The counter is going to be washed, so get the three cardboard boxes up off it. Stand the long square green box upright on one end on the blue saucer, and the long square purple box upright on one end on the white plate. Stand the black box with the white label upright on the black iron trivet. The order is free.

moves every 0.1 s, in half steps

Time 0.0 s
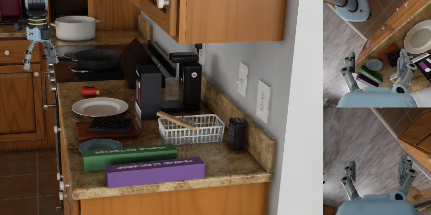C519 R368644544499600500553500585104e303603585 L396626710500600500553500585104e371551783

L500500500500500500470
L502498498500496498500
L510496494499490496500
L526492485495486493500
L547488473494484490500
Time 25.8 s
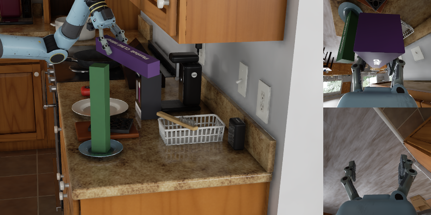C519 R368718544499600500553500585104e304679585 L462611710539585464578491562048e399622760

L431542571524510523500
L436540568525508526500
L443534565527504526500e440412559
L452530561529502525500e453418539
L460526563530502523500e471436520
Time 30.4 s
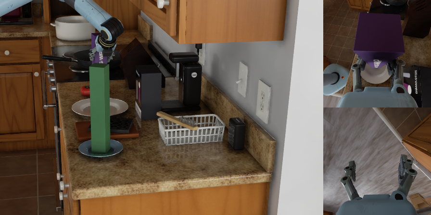C519 R369703544499600500553500585104e304663585 L442633770472564572593500537048e394558758

L498524500
L498514498
L500508498
L500504500
hold
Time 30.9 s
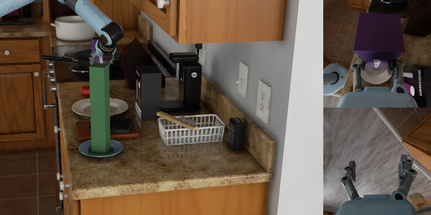C519 R368703544499600500553500585104e304663585 L442637770472564571593500537048e395559757

hold
L500502500500500500538
hold
hold
L498498502
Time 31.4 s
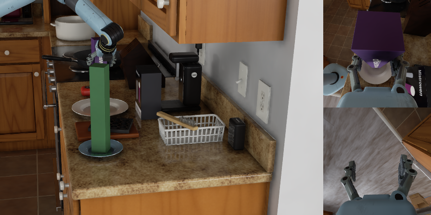C519 R368703544499600500553500585104e304663585 L442637770472564571593500537078e396559757

hold
hold
hold
hold
L505486485
L511474470
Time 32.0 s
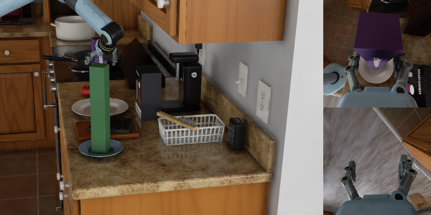C519 R368703544499600500553500585104e304663585 L442635768472564571593500537086e396558756

L520462453498500498500
L529458443495502495500
L543466432488506489500
L554480428483508486518
L560498431477512483500
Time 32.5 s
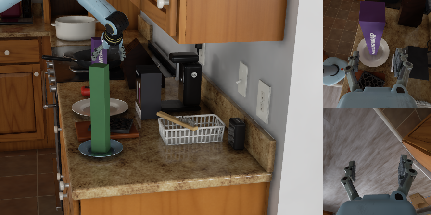C519 R368703544499600500553500585104e304663585 L453628752480572567594496533092e399548740

L563514438474514478500
L561528444472514478500
L561536446472514478500
L562546448474514478500
L564554450474514478500
